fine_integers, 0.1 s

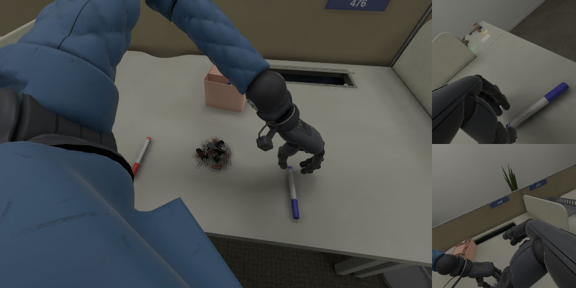R 450 -46 315, -17 83 -53, 98 21 1, 96, tips 17 -13 122, 29 106 123, 6 107 125, -18 107 121. L 493 165 37, 1 0 -100, -70 71 0, 30, tips 17 -23 123, 26 -70 125, 6 -70 125, -13 -40 67. Camera 174 61 451, 39 51 -77, 79 -61 0
45000,-4606,31522,-14040,-17427,-7901,9600,1683,-1268,12194,2906,10595,12350,560,10699,12462,-1797,10678,12109,49315,16513,3660,-11942,29002,-19,3048,1721,-2280,12334,2560,-6979,12454,560,-6978,12456,-1311,-4027,6660

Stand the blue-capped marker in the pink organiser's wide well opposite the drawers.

44990,-4611,31524,-14039,-17434,-7910,9600,1682,-1267,12195,2905,10593,12350,560,10697,12462,-1797,10676,12109,49145,16365,3136,-12088,29000,103,3020,1714,-2313,12328,2574,-7031,12472,560,-7037,12508,-1308,-4098,6663
